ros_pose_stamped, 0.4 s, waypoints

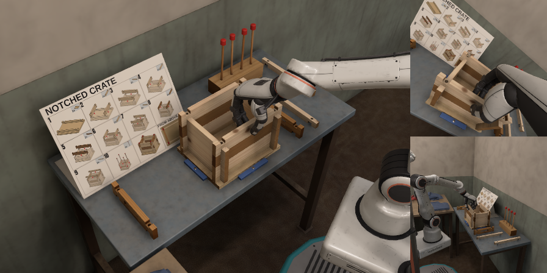R 507 22 977, 3 -1 -100, 93 -36 3, 26, tips 21 43 176, 34 90 178, 9 90 178, -14 56 90, -31 57 81. Base. Camera 133 920 1925, 35 -60 -72, -87 -50 0
pose: {position: {x: 0.5070, y: 0.0219, z: 0.9767}, orientation: {x: 0.823, y: 0.568, z: 0.008, w: 0.011}}
gripper: {position: 0.0262}
thumb: {thumb_x: 0.0209, thumb_y: 0.0426, thumb_z: 0.1764}
index: {index_x: 0.0336, index_y: 0.0901, index_z: 0.1783}
middle: {middle_x: 0.0090, middle_y: 0.0900, middle_z: 0.1780}
ring: {ring_x: -0.0137, ring_y: 0.0562, ring_z: 0.0901}
little: {little_x: -0.0311, little_y: 0.0574, little_z: 0.0811}
base: {forward: 0.0000, left: 0.0000, turn_left: 0.000}

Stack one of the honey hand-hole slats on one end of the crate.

pose: {position: {x: 0.5078, y: 0.0215, z: 0.9858}, orientation: {x: 0.824, y: 0.566, z: 0.008, w: 0.011}}
gripper: {position: 0.0263}
thumb: {thumb_x: 0.0208, thumb_y: 0.0427, thumb_z: 0.1764}
index: {index_x: 0.0340, index_y: 0.0901, index_z: 0.1783}
middle: {middle_x: 0.0090, middle_y: 0.0901, middle_z: 0.1779}
ring: {ring_x: -0.0137, ring_y: 0.0572, ring_z: 0.0936}
little: {little_x: -0.0301, little_y: 0.0561, little_z: 0.0836}
base: {forward: 0.0001, left: 0.0000, turn_left: 0.000}
